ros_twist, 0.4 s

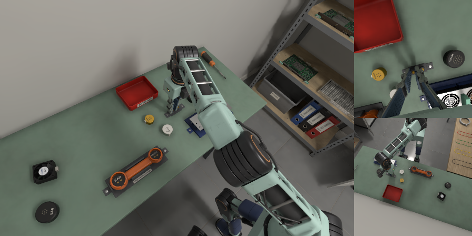R 632 -71 35, 1 0 -100, -12 -99 0, 14. Base. Camera 366 335 722, 27 -47 -84, -71 -68 15

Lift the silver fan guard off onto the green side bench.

twist: {linear: {x: -0.033, y: -0.024, z: 0.100}, angular: {x: -0.03, y: -0.18, z: 0.00}}
gripper: {position: 0.036}
cmd_vel: {linear: {x: 0.000, y: 0.000}, angular: {z: 0.000}}
